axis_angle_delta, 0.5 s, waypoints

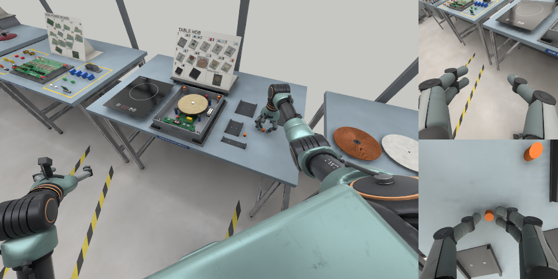R 552 -521 880, 0 0 -100, 87 50 0, 25, tips 0 -21 145, 12 21 146, -12 21 147. L 510 294 1064, 80 13 -59, -2 -97 -24, 69, tips 0 43 146, 12 -43 147, -12 -43 146. Base. Head -22 52. Camera 123 -29 1537, 57 -23 -79, -37 -93 0

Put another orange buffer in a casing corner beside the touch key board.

right position: 0.0 0.0 0.0; rotation: -0.45 -0.59 0.67 0.3; gripper: 1.5; thumb: 0.0 0.5 0.0; index: 0.0 -0.5 0.0; middle: 0.0 -0.7 0.0
left position: -0.1 0.0 0.0; rotation: -0.29 0.75 -0.59 0.3; gripper: 7.0; thumb: 0.0 0.0 0.0; index: 0.0 -0.1 0.0; middle: 0.0 0.0 0.0
base: 0.0 0.0 0.0
